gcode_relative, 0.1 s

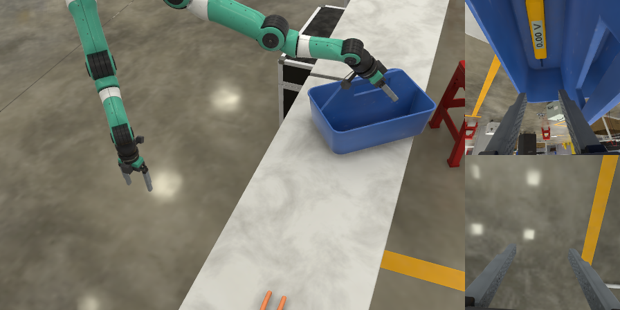R 270 54 676, 0 0 -100, 0 100 0, 80. L -174 818 942, -39 49 -78, -78 -62 0, 48. Base. Camera 1117 922 1894, -63 -35 -70, -41 91 -9

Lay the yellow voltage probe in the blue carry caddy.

G4 P0
